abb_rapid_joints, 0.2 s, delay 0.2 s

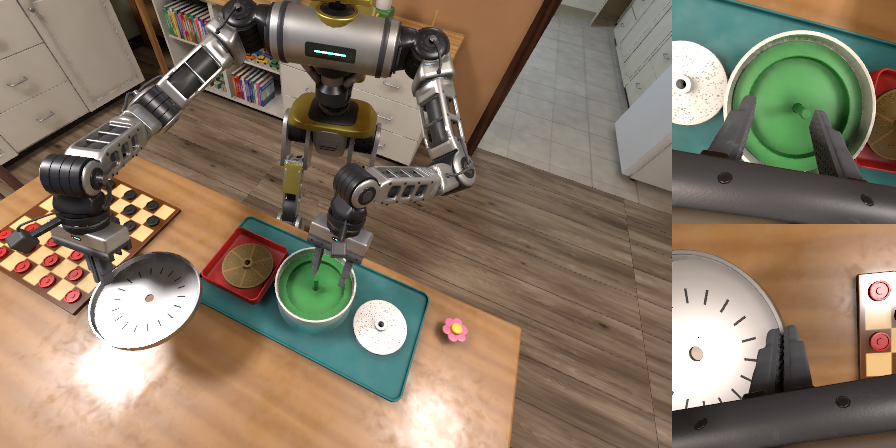R joints 64 31 -38 60 -138 88 20, 645 -329 165, 37 -6 -93, -15 -99 0, 3. L joints 61 22 -54 90 -132 94 35, 550 87 152, 35 -10 -93, -27 -96 0, 50. Torso joints 377. Base. Camera 834 99 724, -58 -3 -81, -16 98 8
T_ROB_R: MoveAbsJ [64.1,30.5,-37.8,60.5,-138.0,87.6,20.2], vmax, fine, tool0;
T_ROB_R: g_MoveTo 3.3;
T_ROB_L: MoveAbsJ [60.6,21.6,-54.1,89.6,-132.3,93.8,34.9], vmax, fine, tool0;
T_ROB_L: g_MoveTo 50.1;
Set_torso [376.8];
Set_base [0.0,0.0,0.0];

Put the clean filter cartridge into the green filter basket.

T_ROB_R: MoveAbsJ [64.0,30.6,-37.7,60.6,-137.8,87.6,20.2], vmax, fine, tool0;
T_ROB_R: g_MoveTo 0.0;
T_ROB_L: MoveAbsJ [59.2,30.6,-50.6,86.9,-130.9,90.8,33.2], vmax, fine, tool0;
